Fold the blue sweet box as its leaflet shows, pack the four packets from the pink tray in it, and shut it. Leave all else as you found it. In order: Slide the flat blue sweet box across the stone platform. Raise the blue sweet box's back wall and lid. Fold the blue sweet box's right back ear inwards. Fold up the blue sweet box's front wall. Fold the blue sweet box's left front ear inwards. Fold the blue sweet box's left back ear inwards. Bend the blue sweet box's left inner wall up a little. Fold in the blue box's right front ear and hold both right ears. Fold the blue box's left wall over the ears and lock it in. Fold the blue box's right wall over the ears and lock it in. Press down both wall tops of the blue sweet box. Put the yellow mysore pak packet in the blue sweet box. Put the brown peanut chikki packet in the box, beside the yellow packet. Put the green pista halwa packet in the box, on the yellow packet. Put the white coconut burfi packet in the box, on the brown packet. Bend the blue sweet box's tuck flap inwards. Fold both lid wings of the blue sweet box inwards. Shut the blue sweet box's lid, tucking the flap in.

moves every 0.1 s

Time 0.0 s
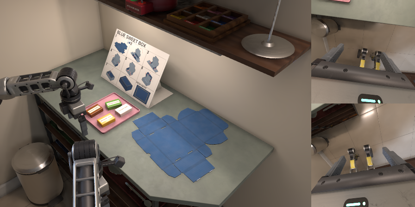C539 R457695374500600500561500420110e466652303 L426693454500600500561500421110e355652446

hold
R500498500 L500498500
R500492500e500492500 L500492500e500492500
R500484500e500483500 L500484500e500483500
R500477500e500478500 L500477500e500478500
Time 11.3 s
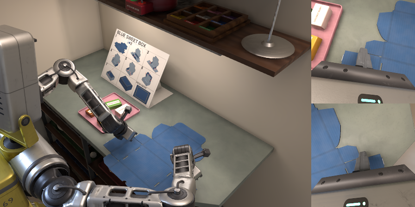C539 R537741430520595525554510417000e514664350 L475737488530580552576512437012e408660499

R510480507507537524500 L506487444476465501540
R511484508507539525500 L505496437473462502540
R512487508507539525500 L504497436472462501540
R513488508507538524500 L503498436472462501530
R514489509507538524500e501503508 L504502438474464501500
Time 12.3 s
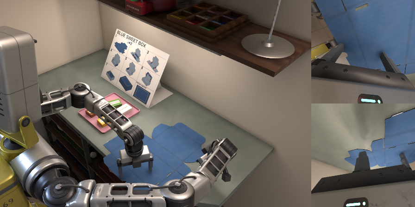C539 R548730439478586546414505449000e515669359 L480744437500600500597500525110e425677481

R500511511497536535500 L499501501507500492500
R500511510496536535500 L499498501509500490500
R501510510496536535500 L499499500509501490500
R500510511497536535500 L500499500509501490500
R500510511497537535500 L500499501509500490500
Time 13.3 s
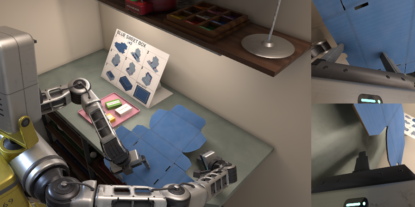C539 R545740454467556576463418544000e514684367 L480742437528593525592467520110e426671480

R484506531 L501503502499500501500
R490503519 L501504502493500507500
R497501507 L501506502487500515500
L501507502483500519500
L501507502483500519500
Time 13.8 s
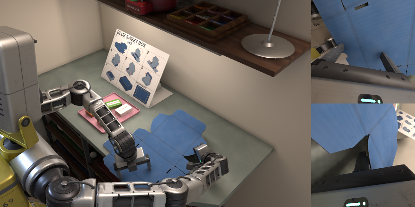C539 R541742463468556576462419544000e513685372 L480744437509599509596489524110e425675482

L501507502488500516500
R498495500502499501500 L500508501494501513500
R491476496509491503500 L500508501500503508500
R482458490516483505500 L499508503504507505500
R478455485513479502500 L499508509513519504500
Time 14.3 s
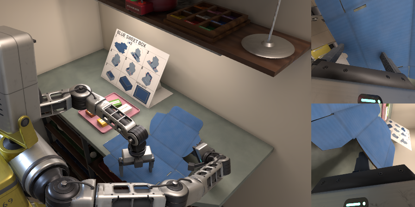C539 R537733461456546578461413529000e513685370 L480744438493600502597506522109e427677479

R476463482506479496500 L501507515522531505500
R472471479503479492500 L503506517526537503500
R468479474502479492500 L504506517527538500500
R466487471501485494500e502483468 L506507516527538497500
R467493470500492497500 L508507515526538494500e502497496
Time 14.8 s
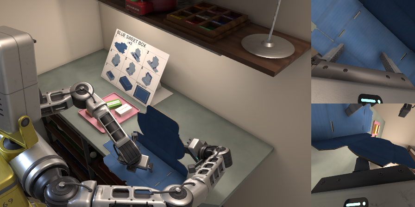C539 R522719448437547562445417507000e515676358 L483743446512588546594505466109e431668471

R468501469 L509507514524538492500e497507507
R470509470500498500500 L509507511521535490500e496508510
R472516472 L505508507511522491500e495506511
R477518477 L501510503500509495500e495504510
R486513486 L499509503497502500500
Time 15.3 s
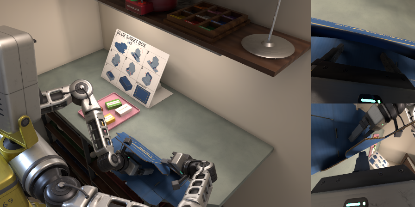C539 R507723434436547560444417505000e512675339 L487743450553566552570500429110e429669476

R498503498
R515491514
R531482530
R541485540499501501500
R544496542499503501500
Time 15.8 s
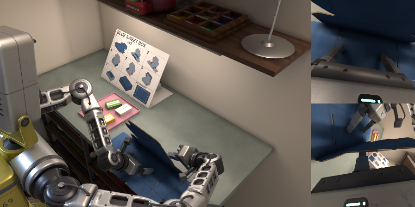C539 R516719443435547560444417505000e514675351 L487743451553567552570500428110e428669476

R543509533498503499500
R541519522496502496500
R533529508494502494500
R523538496493502493500
R513545485493502492500
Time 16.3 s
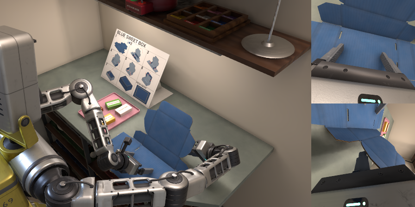C539 R534730451441556558439422514000e513681375 L487743451553567552570500428110e428669477

R504547479494501492500
R499535482495501494500
R499517491
hold
hold
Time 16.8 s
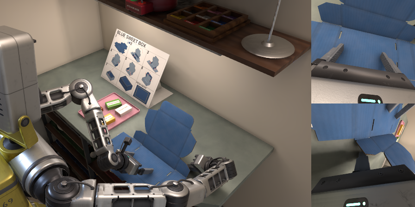C539 R535744445447564555433428520000e513684369 L487743450553567552570500428110e428669477

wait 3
R501502501
hold
hold
R494493490505496495500e505487477
R486484479510492489500e505478450
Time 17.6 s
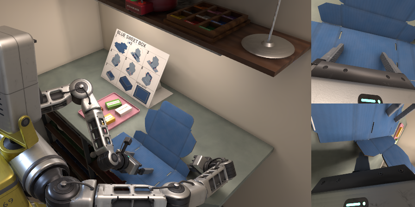C539 R533742442448564556429431514000e514682366 L487743451553567552570500428110e428669477

R479480477512492486500
R474483484513493484500 L498508500
R471487494513492483500
R470491503513491483500
R473496513512491483500
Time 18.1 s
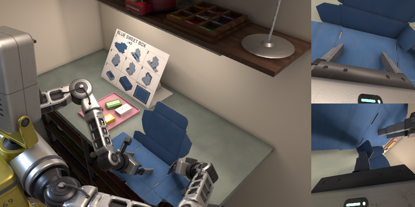C539 R519734438459565564411456488000e513675342 L487743450553567552570500428110e428669477

R477502520511492482500
R484506522510493482500
R491508522510493482500
R498509520508494484500
R501510517506495487500
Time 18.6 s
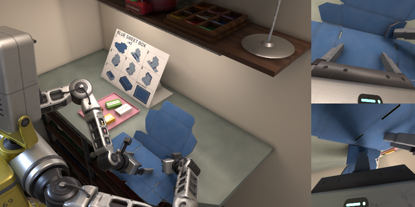C539 R513738448471564571405489472000e513677343 L486743450553567552570500428110e428669477

R502507511503496493500
R502503503501497497500
R500493491501491493500
R499484480502482486500
R502482478502479485500
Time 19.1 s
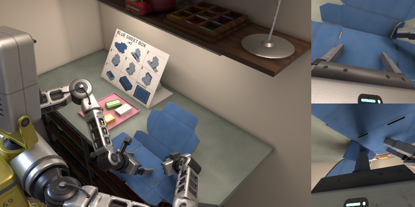C539 R513734445469567568412506454000e513677342 L486743450553567552570500428110e428669477

R505487482501481487500
R507490484500483488500
R506490484501483488500 L497506500498500502460
R500488486503478485500e499493495 L482491492496500503460
R491486489505473482500e500491498 L465473483493500504460
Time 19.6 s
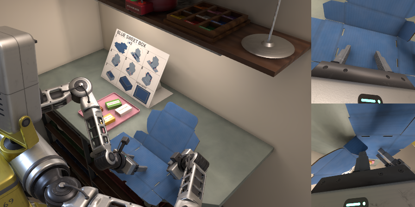C539 R515728436464573558439528426000e512674338 L482741448551570549570499428062e428668478

R482487493506470481500 L454467472492500504460
R478493497506469481500 L448478465492499505460
R477501503506468481500 L451501463493499505467
R478507507507468480500 L457520466493500505500
R480512510507469480500 L473520477495500503500
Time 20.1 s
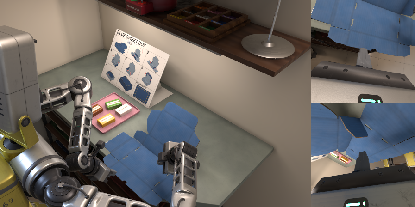C539 R504727437462581545502550413000e512672341 L458738431545580539570495429000e428667477

R483515511506469481500 L489508491
R485517512506469481500e505500523
R486519512506470481500 L500500501500500501500
R486526513505476484500
R485534513504483489500
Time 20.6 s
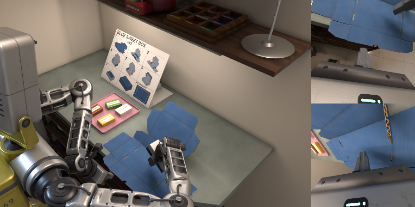C539 R495738444469588536558548434000e515674352 L457739430545581539571495429000e429669476

R490533509502491495500
R497525504
R500514500
hold
R500511499
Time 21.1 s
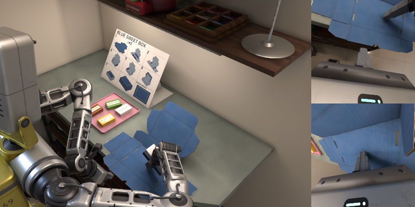C539 R494745445469588536563547438000e515678356 L456739430545581539571495429000e429669476

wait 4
L502501501
hold
hold
hold
L505522503
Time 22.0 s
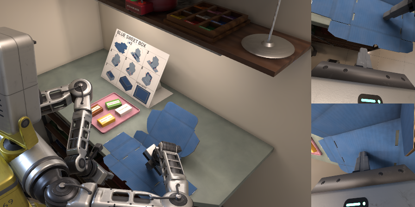C539 R494745445469588536563548438000e515678356 L457740430545581539571495429000e429669476

L509542505500499500500
L511538508
L511521510
L510506510
L508497508
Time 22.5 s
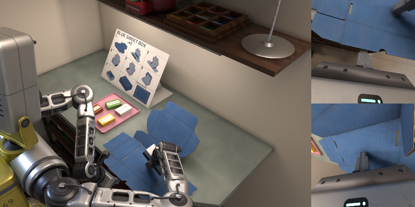C539 R494745445469588536563548438000e515678356 L462753434544581539571495430000e429675476

L506489506
L504484504
L505482504
L506481506
L509477508
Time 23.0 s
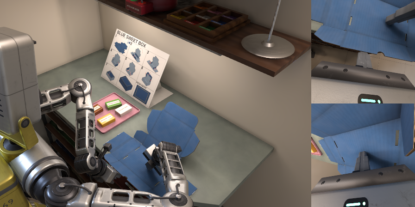C539 R494745445469588537563548438000e515678356 L464744436544581539571495430000e427670479

R500511499 L510475510
L512476511
L513481512
L516486515
L518491518
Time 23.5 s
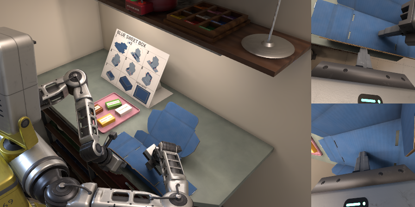C539 R494745446469588537562548438000e515678356 L470735442544581539571495430000e424663483

L518496519
L518501518
L517507517
L515509515
L509506510
